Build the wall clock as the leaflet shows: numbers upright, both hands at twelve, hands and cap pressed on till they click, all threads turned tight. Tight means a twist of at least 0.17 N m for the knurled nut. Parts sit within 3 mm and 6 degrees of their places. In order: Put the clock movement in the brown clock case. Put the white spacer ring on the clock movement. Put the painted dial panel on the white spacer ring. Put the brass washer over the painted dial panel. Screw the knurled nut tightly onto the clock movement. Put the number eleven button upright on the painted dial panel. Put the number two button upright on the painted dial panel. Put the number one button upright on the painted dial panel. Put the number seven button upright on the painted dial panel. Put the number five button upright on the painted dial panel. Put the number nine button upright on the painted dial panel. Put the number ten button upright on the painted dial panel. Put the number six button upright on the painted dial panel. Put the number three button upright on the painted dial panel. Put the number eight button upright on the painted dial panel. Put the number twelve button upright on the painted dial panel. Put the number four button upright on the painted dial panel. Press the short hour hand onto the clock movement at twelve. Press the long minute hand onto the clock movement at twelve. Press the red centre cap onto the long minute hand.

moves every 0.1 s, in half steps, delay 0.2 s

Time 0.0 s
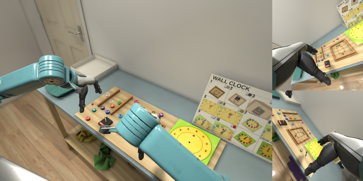C539 R508619334500600500538500593096t515488623i521606624m504606625e551600268 L454615379500600500462500407096t515512623i521394624m504394625e374589356

hold
B503503497
B510509490
B520518481
B529526472
B537533465
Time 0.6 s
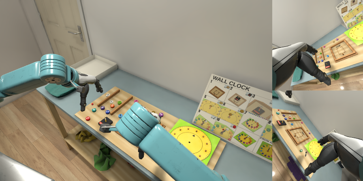C539 R508619335500600500540500592096t515488623i521606624m504606625e550600269 L455615382500600500460500408096t515512623i521394624m504394625e375589360

B542537459
B545539456
B546540456
B544538458
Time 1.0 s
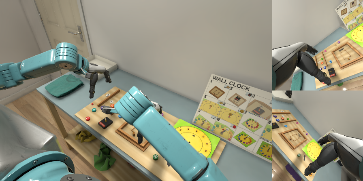C539 R509619349500600500550500587096t515488623i521606624m504606625e544600277 L462615401500600500450500413096t515512623i521394624m504394625e379589385

B539534462
B533529468
B525522476
B515514484
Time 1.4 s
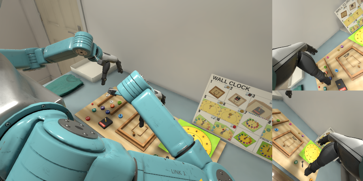C539 R512619364500600500560500580096t515488623i521606624m504606625e537600287 L472615421500600500440500420096t515512623i521394624m504394625e388589416

B506506494
hold
hold
hold
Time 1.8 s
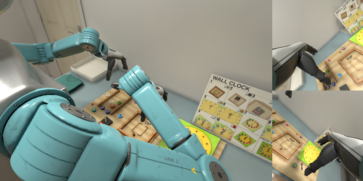C539 R514619368500600500563500577096t515488623i521606624m504606625e535600292 L475615427500600500437500423096t515512623i521394624m504394625e392589428

hold
hold
hold
hold
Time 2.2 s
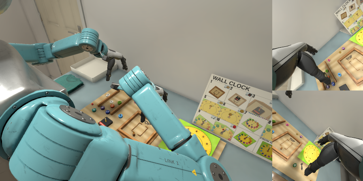C539 R514619368500600500563500577096t515488623i521606624m504606625e535600292 L475615426500600500437500423096t515512623i521394624m504394625e392589428

R512494499500496500500 L491496507500504500500
R526488498500490500500 L481490517500510500500
R546478495500482500500 L468482527500518500500
R564470494500474500500 L455476540500526500500
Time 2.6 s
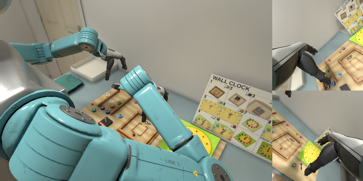C539 R515618367500600500562500579096t515488623i521606624m504606625e536599291 L474614428500600500435500424096t515512623i521394624m504394625e391588428

R587460491500466500500 L439468555500534500500
R604450488500460500500 L425460566500540500500
R613444486500458500500 L418456571498544501500
R611446487503458500500 L420458570498544501500
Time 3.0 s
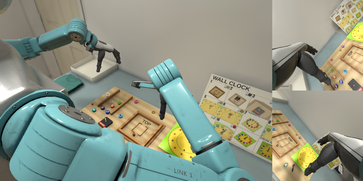C539 R531611366500600499544501590096t515488623i521606624m504606625e541590281 L463609437500600500420500439096t515512623i521394624m504394625e377583431

R597454491503462500500 L431462561500538500500
R577464491502470499500 L445470547500530500500
R552476495500478500500 L463480534500520500500
R532486496500486500500 L477488520500512500500
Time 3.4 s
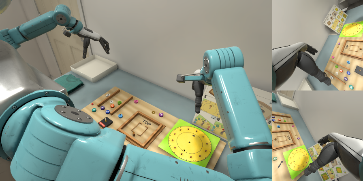C539 R552601363500600501516499599096t515488623i521606624m504606625e545579272 L447600451500600500406500465096t515512623i521394624m504394625e358574430

R514494499 L489494509500506500500
R504498499
R500500500
hold
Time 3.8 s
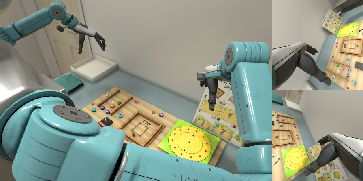C539 R558598363500600501507499600096t515488623i521606624m504606625e546577273 L443598454500600500404500473096t515512623i521394624m504394625e354571430

hold
R500502500 L500502500
R500510500e501508502 L500510500e500508500
R500520500e500520503 L500520500e501520502
R500528500e501532504 L501528502e504534502
R501534502e502538503 L501536502e504542502
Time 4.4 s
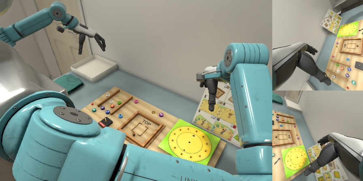C539 R558599363500600501508499600096t515488623i521606624m504606625e546577273 L443599454500600500404500473096t515512623i521394624m504394625e354572430

R500544500e502544503 L500544500e501548502
R500550500e501548502 L500550500e501550502
R500552500e503548500 L500552500e501550502
R500550500e503546500 L500550500e501550502
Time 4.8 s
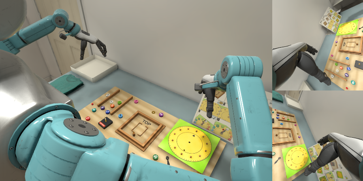C539 R558608363500600501508499600096t515488623i521606624m504606625e546585273 L443608455500600500404500473096t515512623i521394624m504394625e354580430

R500544500e504544502 L500544500e501546502
R500542500497500500500e504542502 L500542500e501544504
R500544500e504544502 L500544500498500501500e501544504
R500544500500500500500e503544500 L500544500e501546504
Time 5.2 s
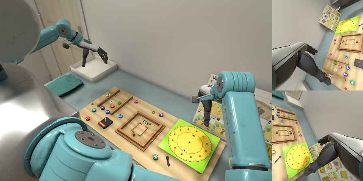C539 R559618363500600500508500600096t515488623i521606624m504606625e547596273 L443618455500600500404500473096t515512623i521394624m504394625e354591430

R500546500e503544498 L500544500e500546503
R500542500e504544499 L500542500e500544503
R500542500e504544502 L500544500e500544503
R500542500e506542501 L501542502e500542503
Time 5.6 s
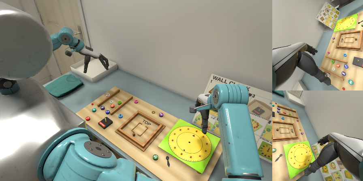C539 R559628363500600500508500600096t515488623i521606624m504606625e548605273 L443628454500600499404500473096t515512623i521394624m504394625e354601431

R500540500e506540501 L500540500e499542506
R500542500e506542501 L500540500e499544506
R500544500e506544501 L500544500e499546506
R500548500e504544499 L500548500e498546504
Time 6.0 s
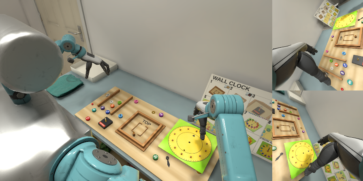C539 R559637363500600500508500600096t515488623i521606624m504606625e549614273 L443636455500600500404500473096t515512623i521394624m504394625e354610432

R501544502e506542501 L500544500e499544506
R500544500e506542501 L500542500e499544506
R500544500e504542499 L500544500e499544506
R500542500e504540499 L500542500e499540506
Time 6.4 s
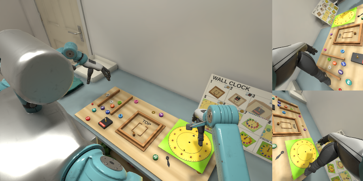C539 R559646363500600500508500600096t515488623i521606624m504606625e550623273 L443646455500600499404500473096t515512623i521394624m504394625e354619433

R500538500e507538499 L500540500e499538506
R500542500e506538498 L500542500e499542506
R502542499e506538498 L500542500e498542504
R499538498e506536498 L500538500e496538505
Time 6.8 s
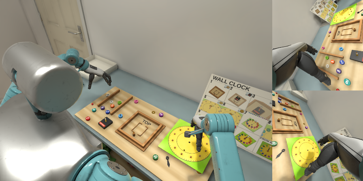C539 R559655363500600500508500600096t515488623i521606624m504606625e551632273 L443655455500600500404500473096t515512623i521394624m504394625e353628434

R499532498e507534499 L499532498e498536507
R500524500e508530501 L500524500e501532507
R500514500e506520501 L500514500e501522504
L499504498502500499500e497510500
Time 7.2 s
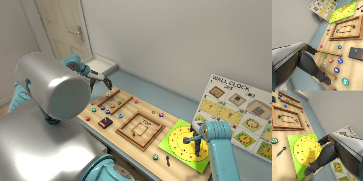C539 R559663363500600500508500600096t515488623i521606624m504606625e552640272 L443663454500600499404500473096t515512623i521394624m504394625e353637435

R499500498 Le499502498
hold
hold
hold
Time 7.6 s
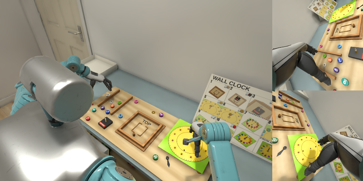C539 R558664363500600500508500600096t515488623i521606624m504606625e553642272 L443663454500600500404500473096t515512623i521394624m504394625e353639436

L501504492500510500500t500498501i500502501m500503500
L505508481500520500500t500492501i500508501m500508500
L509512465500532500500t500489501i500511501m500512500
L511518451498546501500t500493500i500506500m500510500
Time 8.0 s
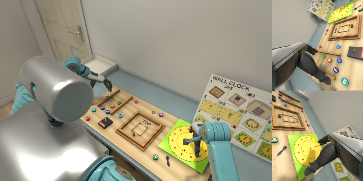C539 R558664363500600500508500600096t515488623i521606624m504606625e553642272 L443664453500600500403500478096t515511623i521396625m504395625e353640436

L514524433498562501500t500495500i500504500m500505500
L519532420500576500500t500496500i500503500
L520536414500582500500t500487501i500509501m500504500
L521538416498580501500t500497500i500501500m500501500
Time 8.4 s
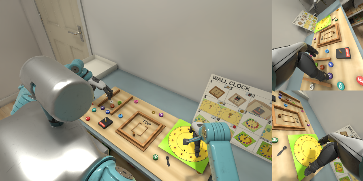C539 R558664363500600500508500600096t515488623i521606624m504606625e553642272 L446668441500600500401500516080t515501624i521405625m504406625e355643436

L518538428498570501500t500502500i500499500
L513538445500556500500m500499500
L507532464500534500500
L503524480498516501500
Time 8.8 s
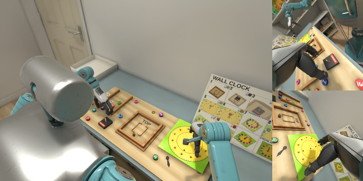C539 R558664363500600500508500600096t515488623i521606624m504606625e553643272 L450676425500600500424500565074t515497625i521408626m504408625e366651438

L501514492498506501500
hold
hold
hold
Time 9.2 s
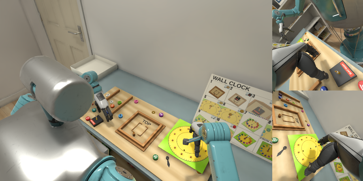C539 R558664363500600500508500600096t515488623i521606624m504606625e553643272 L450681421499600500433500574076t515499625i521408626m504408625e370655437

hold
L488500504
L471500508500502500500
L449500512500504500500
L437500513500506500500
L446500509
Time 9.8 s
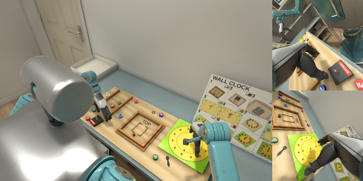C539 R558664363500600500508500600096t515488623i521606624m504606625e553643272 L448681422499600500433500574076t515499625i521408626m504408625e367654437

L465500507500502500500
L484500505
hold
L500500500
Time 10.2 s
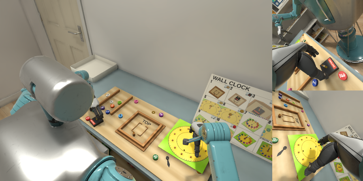C539 R558664363500600500508500600096t515488623i521606624m504606625e553642272 L437680424500600500435500576076t515499625i521408626m504408625e356648434

hold
hold
L500514500
L498528501
L497540500
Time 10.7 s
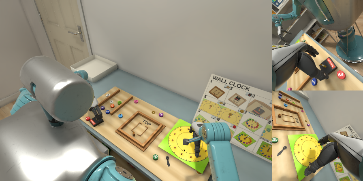C539 R558664363500600500508500600096t515488623i521606624m504606625e553643272 L436680424500600500435500576076t515499625i521408626m504408625e355648434

L499546498
L500542500
L500532500502498499500
L500520500
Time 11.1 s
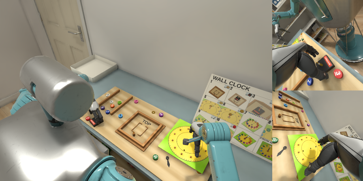C539 R558664363500600500508500600096t515488623i521606624m504606625e553643272 L436688424499600500435500576076t515499625i521408626m504408625e354650432

L500512500
hold
hold
hold
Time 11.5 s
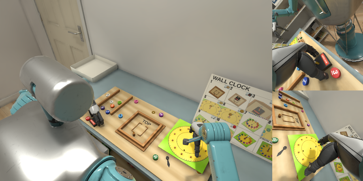C539 R558664363500600500508500600096t515488623i521606624m504606625e553643272 L436693424500600500434500575076t515499625i521408626m504408625e354651431

Lt500495500i500504500m500506500
Lt500489500i500510500m500511500
Lt500489500i500510500m500512500
Lt500490500i500510500m500506500
Lt500497500i500504500m500505500
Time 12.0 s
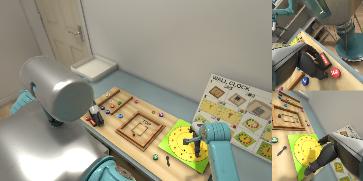C539 R558664363500600500508500600096t515488623i521606624m504606625e553643272 L436693424500600500434500575066t515494625i521412626m504413625e354651431

Lt500502500i500504500m500501500
Lt500496499m500502499
Lt500489499i500506499m500503499
Lt501483498i500508499m500505499
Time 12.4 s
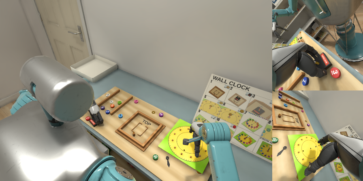C539 R558664363500600500508500600096t515488623i521606624m504606625e553643272 L436693424500600500434500575054t515489625i521420626m504420625e354651431

hold
Lt501483498i500511498m500507499
hold
L500494500m500507499
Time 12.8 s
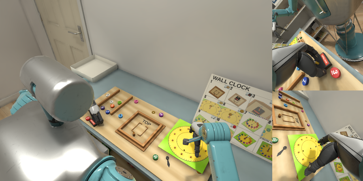C539 R558664363500600500508500600096t515488623i521606624m504606625e553643272 L436693424500600500434500575051t515487624i521421626m504420625e354651431

L500484500i499510499
L510474497
L529468492500498500500
L557468486500496500500
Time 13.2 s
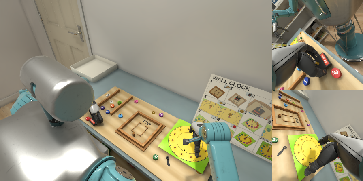C539 R558664363500600500508500600096t515488623i521606624m504606625e553643272 L436691424500600500434500575051t515487624i521421625m504421625e354651432

L588472477500494500500
L608478472500492500500
L616482471500490500500
L616486471500490500500
